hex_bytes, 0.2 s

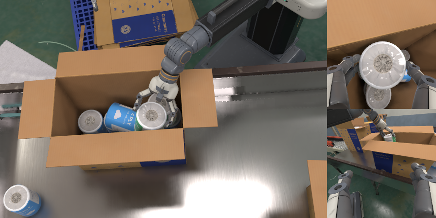R -262 1113 932, 42 40 -81, -89 4 -45, 126, tips 0 -75 146, 12 74 147, -12 74 147. L -119 1178 494, -38 78 -50, -90 -19 39, 98, tips 0 61 146, 12 -53 147, -12 -54 146. Camera 1580, -7 91 40, 100 7 0

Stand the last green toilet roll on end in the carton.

8008008008008008000008008008008008008008008008007297AF92A84E7DE83F57E800800800800800800800800800
